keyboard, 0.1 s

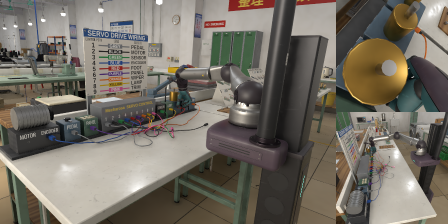R 93 361 1497, -28 93 -26, 65 38 66, 1, tips 16 35 105, 18 57 107, 6 45 63, -10 43 56, -22 42 51. Base. Camera 403, 1 25 97, 100 -4 0

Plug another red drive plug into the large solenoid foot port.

> a1 w1 x1
